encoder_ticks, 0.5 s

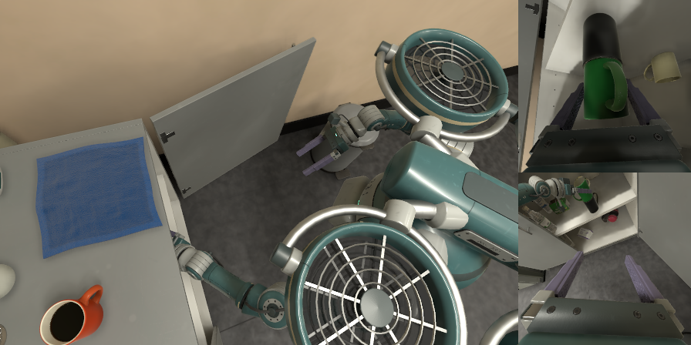R joints -2 51 -9 143 -118 64 25, 294 -101 709, 43 62 -65, 49 -77 -41, 80. L joints 51 30 -58 37 -131 20 -165, 576 322 576, 77 4 -64, -5 100 0, 72. Torso joints 317. Camera 329 334 1475, 8 -39 -92, -87 -48 13
2022,2633,1943,3671,709,2778,2332,80,2627,2391,1387,2471,562,2276,173,72,317

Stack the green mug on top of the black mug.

2022,2632,1942,3670,709,2778,2332,80,2652,2391,1309,2454,589,2255,208,62,317
